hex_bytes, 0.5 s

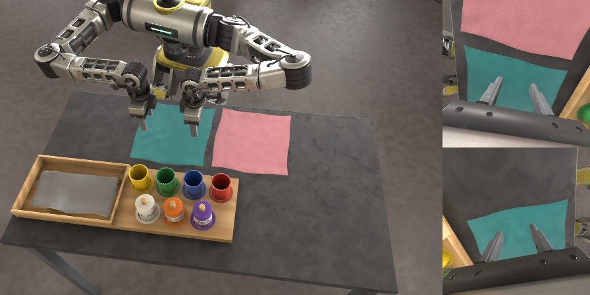R -254 947 764, -1 100 0, 14 0 99, 56. L -86 948 739, -2 100 0, -14 0 -99, 56. Base. Camera 1003, 0 82 57, 100 0 0

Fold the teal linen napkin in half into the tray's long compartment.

7D18169B98117F27F976F8217F29C2801812807769800800800
